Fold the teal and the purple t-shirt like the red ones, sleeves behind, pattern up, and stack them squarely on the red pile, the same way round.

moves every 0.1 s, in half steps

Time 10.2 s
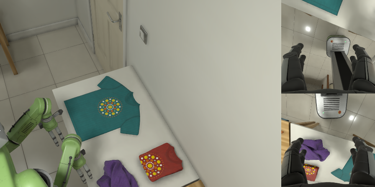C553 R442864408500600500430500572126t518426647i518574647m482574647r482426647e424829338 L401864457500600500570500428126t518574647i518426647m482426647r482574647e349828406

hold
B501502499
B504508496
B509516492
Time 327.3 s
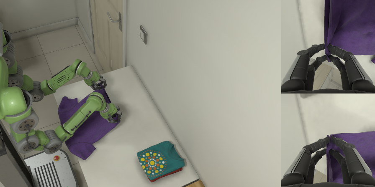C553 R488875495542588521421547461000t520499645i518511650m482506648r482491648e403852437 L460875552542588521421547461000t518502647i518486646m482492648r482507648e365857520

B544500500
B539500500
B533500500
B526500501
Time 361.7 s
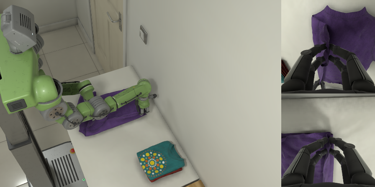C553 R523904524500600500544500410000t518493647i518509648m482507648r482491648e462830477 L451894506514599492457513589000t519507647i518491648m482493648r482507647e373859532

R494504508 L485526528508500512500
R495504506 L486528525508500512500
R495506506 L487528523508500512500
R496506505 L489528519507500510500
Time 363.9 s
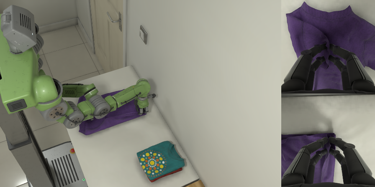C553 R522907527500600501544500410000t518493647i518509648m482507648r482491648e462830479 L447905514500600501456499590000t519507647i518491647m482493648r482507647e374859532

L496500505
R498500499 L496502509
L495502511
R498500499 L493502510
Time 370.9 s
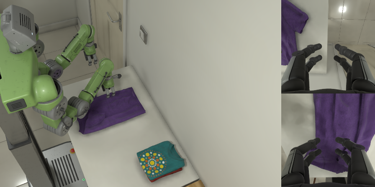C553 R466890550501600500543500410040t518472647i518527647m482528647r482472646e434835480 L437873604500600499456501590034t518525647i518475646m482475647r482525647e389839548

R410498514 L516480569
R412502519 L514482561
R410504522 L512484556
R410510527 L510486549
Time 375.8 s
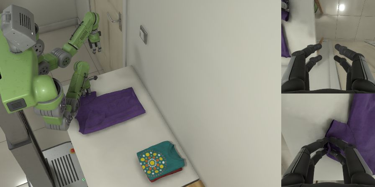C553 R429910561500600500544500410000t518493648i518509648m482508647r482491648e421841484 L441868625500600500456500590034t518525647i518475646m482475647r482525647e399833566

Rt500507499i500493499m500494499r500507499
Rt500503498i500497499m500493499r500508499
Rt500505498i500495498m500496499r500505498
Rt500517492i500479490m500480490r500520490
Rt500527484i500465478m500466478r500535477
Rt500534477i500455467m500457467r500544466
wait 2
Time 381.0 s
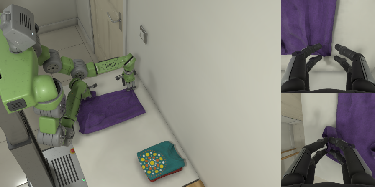C553 R434897551508588547539541418000t518494648i518508648m482508648r482492648e417852446 L499905574500600500456500590034t518525647i518475646m482475647r482525647e426838549

L496518498
L498520499
L498520499
L498514499
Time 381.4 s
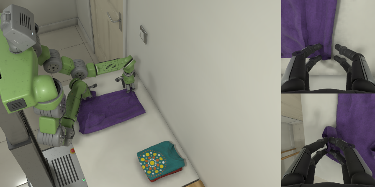C553 R434897551508588547539541418000t518494648i518508648m482508648r482492648e417852446 L499909574500600500456500590034t518525647i518475646m482475647r482525647e426838549

L499506497
hold
hold
hold
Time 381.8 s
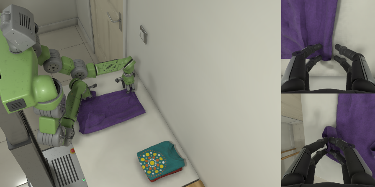C553 R434897551508588547539541418000t518494648i518508648m482508648r482492648e417852446 L499910574501600500456500590033t518525647i518476646m482476646r482525647e426838549

L499502497t500494500i500504501m500504501r500495500
L500502496m500504500
L501500494t500494500i500504500m500504500r500495500
L501502494t500494500i500505500m500505500r500495500
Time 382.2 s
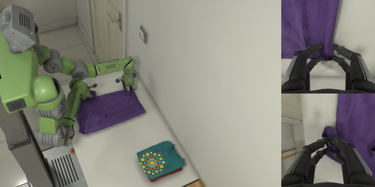C553 R434897551508588547539541418000t518494648i518508648m482508648r482492648e417852446 L500910573501600500456500590023t518518647i518480647m482480646r482520647e426838549

L500502496t500494500i500505500r500495500
L500500496t500494500i500505500m500504501r500495500
L499502493t500494500i500505500m500504501r500495500
L499502493t500494500i500505500m500505500r500495500
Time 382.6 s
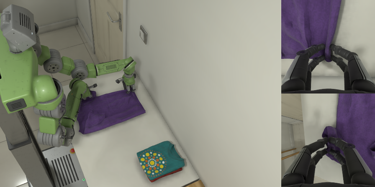C553 R434897551508588547539541418000t518495648i518508648m482508648r482492648e417852446 L500910572501600500457500590009t518511647i518486647m482485647r482514647e427838549

L498502495t500494500i500505500m500505500r500495500
L498502495t500494500i500505500m500505500r500495500
L500502496t500494500i500505500m500505500r500495500
L500502496t500493499i500506500m500505500r500494500
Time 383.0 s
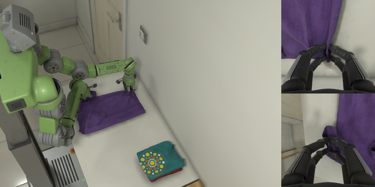C553 R434897551508588547539541418000t518495648i518508648m482508648r482492648e417852446 L501910571501600500456500590001t518506648i518489647m482490647r482509647e427838548

L498502495i500506500m500505500r500494500
Lt500497498i500502499m500505500r500494499
Lm500506500r500492499
Lm500507499r500494498
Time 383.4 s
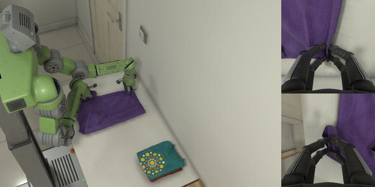C553 R434897551508588547539541418000t518495648i518508648m482508648r482492648e417852446 L501909571501600500456500590001t518506648i518488647m482492648r482508649e427838548

L496504498t500490496i500513495m500511495r500487494
Lt500479489i500528485m500526484r500472483
Lt500470481i500541473m500538472r500459470
Lt500468478i500544469m500541468r500457466
Lm500541469r500457467
R499498497 L496502498
R500496496 L496500498t500469479
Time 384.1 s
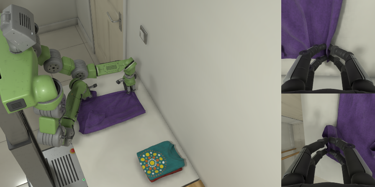C553 R434897551508588547539541418000t518495648i518508648m482508648r482492648e417852446 L501910571501600500456500590000t518504647i518489647m482492647r482507648e427838548

R501492494498500499500 L497498497
R502486490 L497494497
R506482487498498499500 L498488495
R508478482496498500500 L501484494
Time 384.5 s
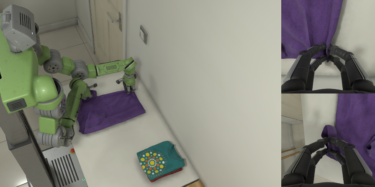C553 R435895549508588546540540417000t518495648i518508648m482508648r482492648e417851445 L501909571500600500456500590000t518504647i518489647m482492647r482507648e427838548

R509478476493500501500 L504482491
R513476471493500501500 L503482488
R515480467491498500500 L504484486
R517482464488498501500 L505486485
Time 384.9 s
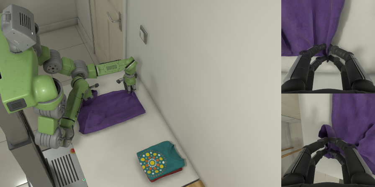C553 R438890543507591542540536416000t518495648i518508648m482508648r482492648e417850444 L502905568500600500456500590000t518504647i518489647m482492647r482507648e427838547

R518484462487498500500 L507488485
R519486458487498500500 L508490484
R519490458487498500500 L506494483
R519496458486498502500 L505496485
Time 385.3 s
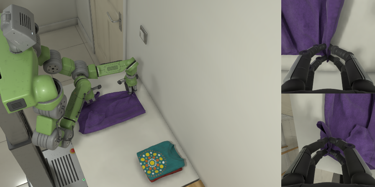C553 R442887535505594533542528414000t518495648i518508648m482508648r482492648e417848442 L503904565500600500456500590000t518504647i518489647m482492647r482507648e428837546

R517502459486498502500 L504498486
R517506459487498500500 L504498486
R517510459489498499500 L503500488
R518514460489500499500 L503500488
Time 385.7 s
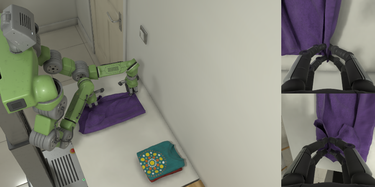C553 R446889526504597525543521412000t518495648i518508647m482508648r482492648e416846440 L505904563500600500456500590000t518504647i518489647m482492647r482507648e429837545

R517520459488500501500 L503502488
R516520461487500500500 L502502490
R515522463487498500500 L502502492
R516522466487498500500 L502502490
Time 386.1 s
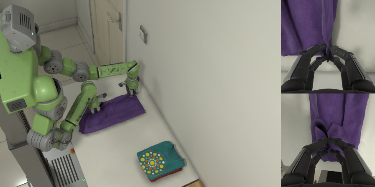C553 R450893517503599516543513411000t518495648i518508647m482508648r482492648e415846439 L506904561500600500457500590000t518504647i518489647m482492647r482507648e430836544

R512524468486500502500 L502504490
R513528471486500502500 L502504492
R509528476488500501500 L501506494
R507526479488500501500 L501506494
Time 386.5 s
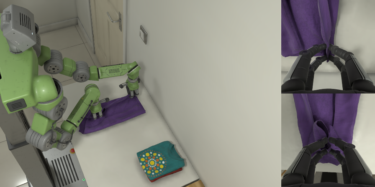C553 R452899511501600507543506410000t518495648i518508647m482508648r482492648e415846439 L506906559500600500456500590000t518504647i518489647m482492647r482507648e431836543

R508522484491500500500 L500504496
R506518487493500501500 L500502496
R502514490494500499500
R501508494496500500500 L499500497
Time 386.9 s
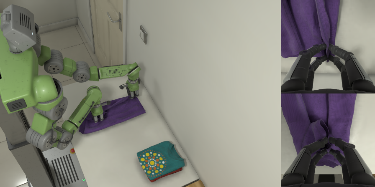C553 R454903508500600501543501410000t518495648i518508647m482508648r482492648e416846440 L507907558500600500456500590000t518504647i518489647m482492647r482507648e431836543

hold
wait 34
Ri500457468m500458468r500543467 Li500543470m500541470r500458468
Rt500523485i500468479m500469479r500532478 Lt500479486i500533480m500530480r500468479
Rt500502495i500492493m500492493r500508493 Lt500499496i500511494m500508494r500492493
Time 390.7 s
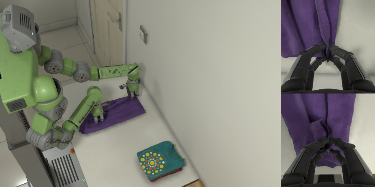C553 R454904508500600500543500410000t518494648i518508647m482508647r482492648e416846441 L507907558500600500456500590000t518505647i518489647m482492647r482507648e431836543

Rt500486499i500510499m500511499r500489499 Lt500514499i500494499m500490499r500510498
Rt501485499i500514500m500514500r500486499 Lt500515500i500490500m500487500r500513499
Rt501485500i500516501m500516501r500484500 Lt500515501i500486502m500485502r500515501
Rt500494500i500508501m500507501r500492501 Lt500505500i500493501m500493501r500508501
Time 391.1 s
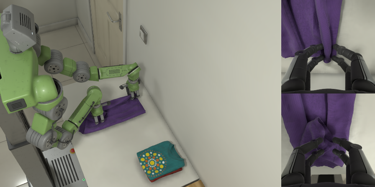C553 R454904508500600500543500410027t519478646i518521646m482521646r482479646e416846441 L507907558500600500456500590026t518522647i518480647m482480647r482520646e431836543

Rt500499500i500502500r500498500 Li500498500m500498500r500502500
Ri500498500m500498500 Lt500498500m500501500r500499500
Rt500506498i500490497m500490496r500510497 Li500501500
Rt500511496i500483494m500483493r500517494
Rt500511497i500484495m500484495r500516495
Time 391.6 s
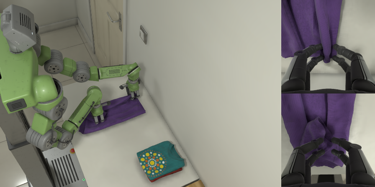C553 R454904508500600500543500410014t519483644i518513644m482513643r482486644e416846441 L507907558500600500456500590024t518520646i518480647m482480647r482520646e431836543

Rt500496502i500508503m500508503r500493503
R499500497
R500500496t500492503 L500500496
R502500492 L502500492
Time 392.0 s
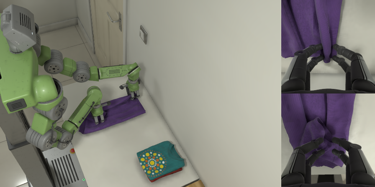C553 R454904507500600500543500410023t519480646i518519646m482519646r482481646e416846440 L507907558500600500456500590024t518520646i518480647m482480647r482520646e431836543

R504500486 L503500488
R507500481 L504500486
R507502479 L506500483
R510500478 L507500481
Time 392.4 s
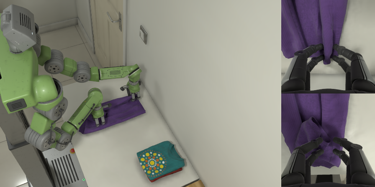C553 R456904504500600500543500410026t519479647i518521647m482521646r482479647e414846439 L508907555500600500456500590024t518520646i518480647m482480647r482520646e432835542

R510500478 L506498483
R509500476 L508498484
R510500474 L508498484
R512500475 L506498483
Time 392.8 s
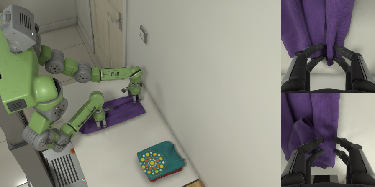C553 R458904499500600500543500410026t519479647i518521647m482521646r482479647e412846437 L510907551500600500456500590024t518520647i518480647m482480647r482520646e434833540

R510500474 L504498482
R509500476 L506498483
R508500477 L504496486
R507500481 L502496490
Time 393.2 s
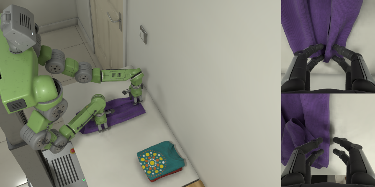C553 R461904494500600500543500410026t519479647i518521647m482521646r482479647e410845435 L512907548500600500457500590024t518520647i518480647m482480647r482520646e436832539

R507498485 L502496492
R505492489 L502490492
R505488489 L502484492
R504482491 L501478494
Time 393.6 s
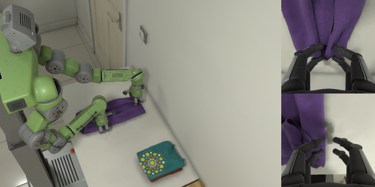C553 R462903491500600500543500410026t519479647i518521647m482521646r482479647e409845434 L512905546500600500456500590024t518520647i518480647m482480647r482520646e436832538

R503478493 L498474495
R505474494 L497470497
R504472495 L497468497
R503474497 L496472498
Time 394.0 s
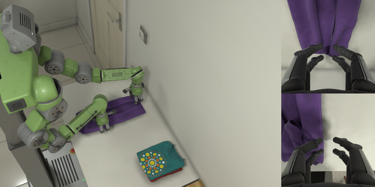C553 R463898489500600500543500410026t519479647i518521647m482521646r482479647e409843435 L513900545501600500456500590024t518520647i518480647m482480647r482520646e435832538

R503478499 L496478498
R500486500 L498484499
R499492502 L500488500
R497496501
